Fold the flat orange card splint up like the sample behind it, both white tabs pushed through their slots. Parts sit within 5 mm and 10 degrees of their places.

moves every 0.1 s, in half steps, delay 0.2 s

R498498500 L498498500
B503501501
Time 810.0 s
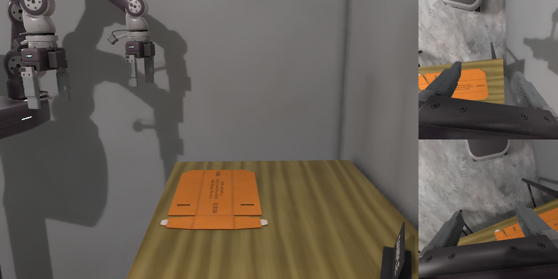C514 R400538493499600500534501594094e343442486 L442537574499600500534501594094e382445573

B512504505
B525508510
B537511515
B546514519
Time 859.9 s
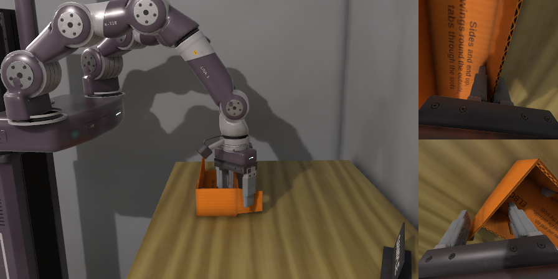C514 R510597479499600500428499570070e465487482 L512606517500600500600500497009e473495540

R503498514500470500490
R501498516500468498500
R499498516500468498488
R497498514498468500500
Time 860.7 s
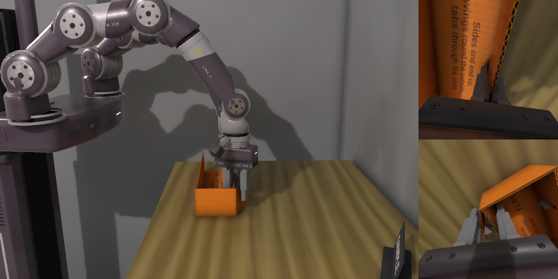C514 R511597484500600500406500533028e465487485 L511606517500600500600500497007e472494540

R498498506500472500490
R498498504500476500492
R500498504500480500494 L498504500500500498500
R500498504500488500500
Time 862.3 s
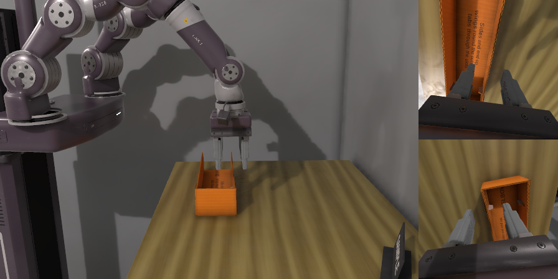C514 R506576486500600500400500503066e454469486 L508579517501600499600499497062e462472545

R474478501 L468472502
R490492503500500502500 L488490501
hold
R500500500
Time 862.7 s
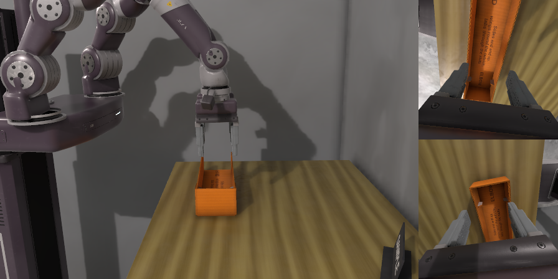C514 R499570486500600500400500503070e450464486 L500570517501600499600499497070e457466546

hold
hold
hold
hold
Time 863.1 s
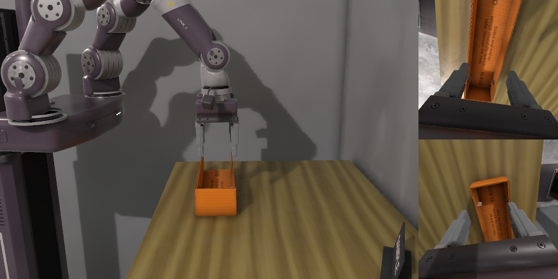C514 R500570486499600500400499503070e450464486 L500570517501600500600499497070e457466546

hold
hold
hold
hold
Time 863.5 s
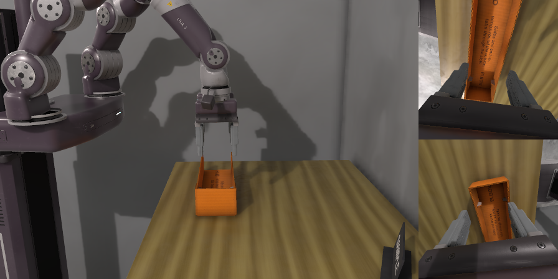C514 R500570486499600500400499503070e450464486 L500570517501600500600499497070e457466546

hold
hold
hold
hold
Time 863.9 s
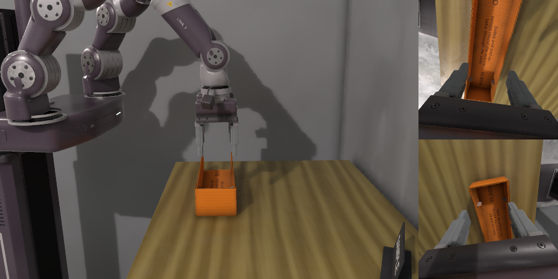C514 R500570486499600500400499503070e450464486 L500570517501600500600499497070e457466546

done
